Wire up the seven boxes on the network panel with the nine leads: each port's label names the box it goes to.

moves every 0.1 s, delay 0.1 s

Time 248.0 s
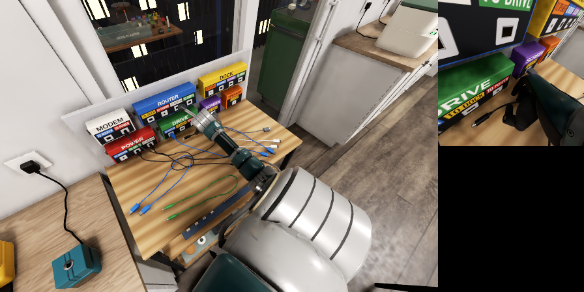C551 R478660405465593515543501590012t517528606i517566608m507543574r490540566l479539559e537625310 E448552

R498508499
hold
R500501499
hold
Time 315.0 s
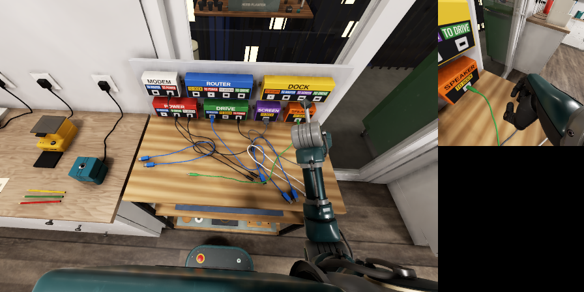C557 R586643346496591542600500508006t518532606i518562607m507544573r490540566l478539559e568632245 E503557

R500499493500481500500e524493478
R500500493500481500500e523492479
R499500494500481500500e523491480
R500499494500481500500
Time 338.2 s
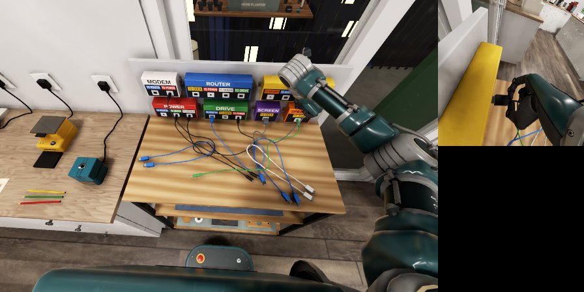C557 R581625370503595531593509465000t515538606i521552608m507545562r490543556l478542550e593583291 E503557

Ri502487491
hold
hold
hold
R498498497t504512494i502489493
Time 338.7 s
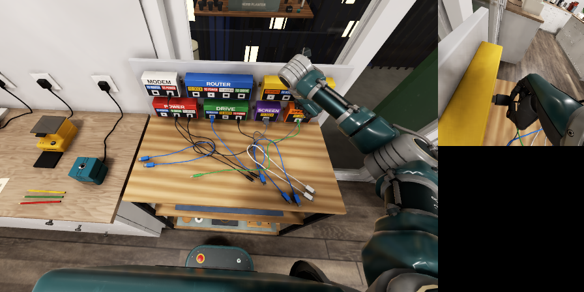C557 R581625370503595531593509465000t514538606i519552608m507545562r490543556l478542550e593583291 E503557

R498498495t504507497i502492496
R499499495
Rt503508496i500492495
Rt502506497i497495497m500500501l500500501
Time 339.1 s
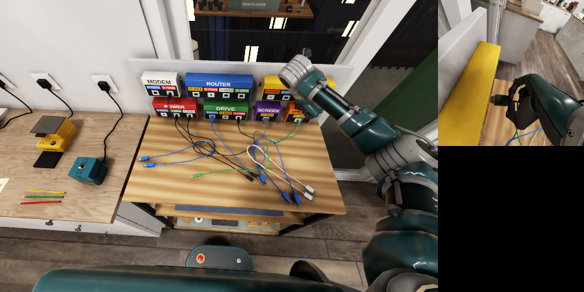C557 R581625369503595531593509465000t516538607i523551608m507545562r490543556l478542550e594583290 E503557

R498499499m500500502r500499502l501499502
Rt502505498i498496497m500500503
Rm500499503r500499503l501499502
Rt502506497i501494496
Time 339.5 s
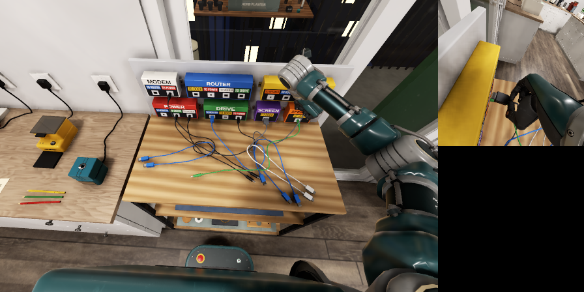C557 R581625369503595531593509465000t516537607i519552609m507545565r490542558l479541552e594583290 E503557

hold
R500499499499498497500t502508496i501493496m500500499r500500499
R501500499498496494500
R501500499498496493500t503509495i502492495m500501498r500501498l500501498
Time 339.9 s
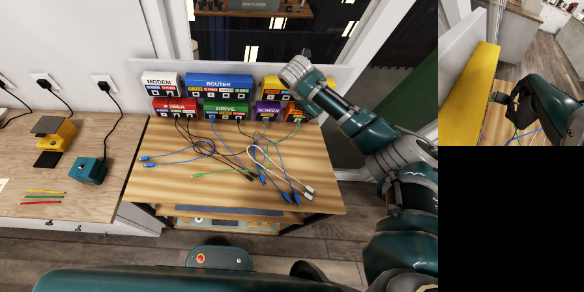C557 R581625369504595531594507466000t516537607i519552609m507544566r490542559l479541553e594583290 E503557

R500500499498496493500
R500499499499497495500
R500499499500498497500
hold
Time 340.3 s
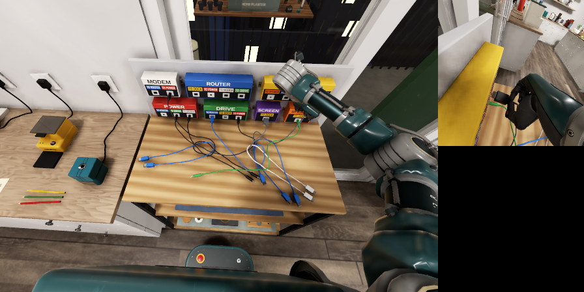C557 R582625369512595528596497472000t516537607i519552608m507545564r490543557l478542551e593583291 E503557

Rm500500499r500500499
hold
hold
R498499499498497500500
R496498499497494499500
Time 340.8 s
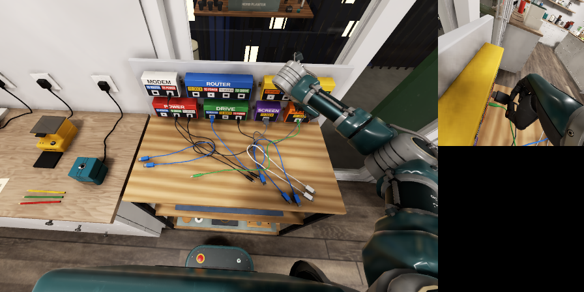C557 R582626369512595528596496473000t516537607i519552608m507545563r490543556l478542551e593583291 E503557

R496497499498494499500
R497498499499496500500
R498499499499498500500
R498499499
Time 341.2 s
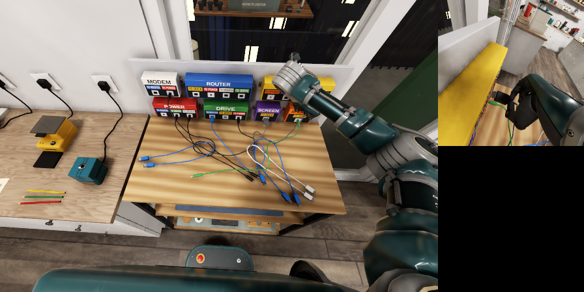C557 R581625368510596526598495480000t516537607i519552608m507545563r490543556l478542551e594582291 E503557

hold
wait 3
R498499499500501500500
hold
R499498500
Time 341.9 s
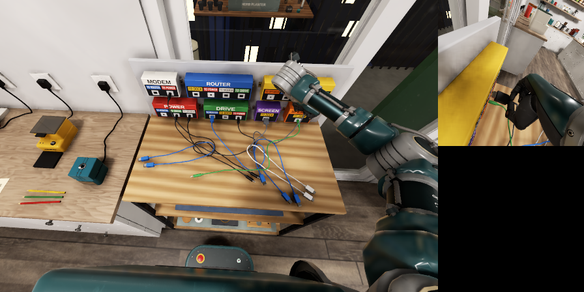C557 R581625369510596526598495480000t516537607i519552608m507545563r490543556l478542551e593582291 E503557

R499499501501500500500
R499499502
R499499503
R499499503
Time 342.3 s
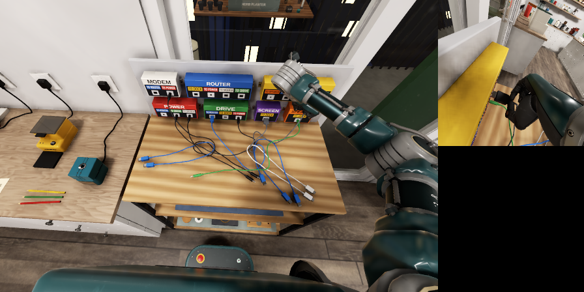C557 R581625369510596526598495479000t516537607i519552608m507545563r490543556l478542551e593582292 E503557

R499499503t502510495i502491494
Rt502511494i502490493
R499499499t503513493i503489492
Ri503488492
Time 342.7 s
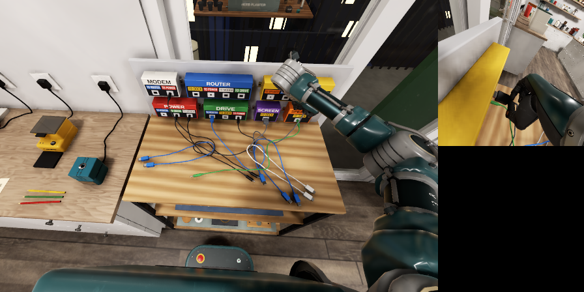C557 R581625370510596526598495480000t516537607i519552609m507545563r490543556l478542551e593582292 E503557

hold
hold
hold
hold
R499498497t503515491i503487490
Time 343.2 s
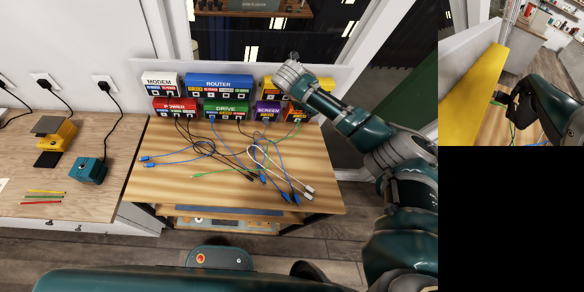C557 R581625370510596526598495480000t516538607i519552608m507545563r490543556l478542551e593582292 E503557

R499498495t504516490i504485489
R499499495t503515491i503486490
Rt503511495i502490494m500501499r499501499l500501499
Rt503509496i502492495
